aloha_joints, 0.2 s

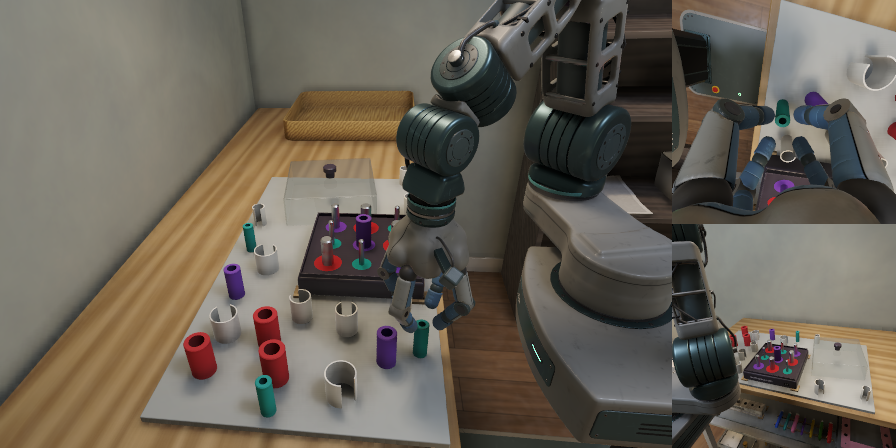R joints 78 -119 9 127 0 44 74, 325 37 100, 1 0 -100, 84 -54 1, 40, tips 0 -29 157, 30 0 158, 0 30 158, -29 0 157. Torso joints 578. Base. Camera 370 536 552, 12 -84 -52, -99 -12 -4
[1.362, -2.083, 0.164, 2.210, 0.008, 0.761, 1.289, 0.25, 0.000, -0.029, 0.157, 0.030, 0.000, 0.158, 0.000, 0.030, 0.158, -0.029, 0.000, 0.157, 0.578, 0.000, 0.000, 0.000]

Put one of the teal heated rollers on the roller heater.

[1.360, -2.080, 0.167, 2.212, 0.000, 0.754, 1.291, 0.25, 0.000, -0.029, 0.157, 0.030, 0.000, 0.158, 0.000, 0.030, 0.158, -0.029, 0.000, 0.157, 0.578, 0.000, 0.000, 0.000]
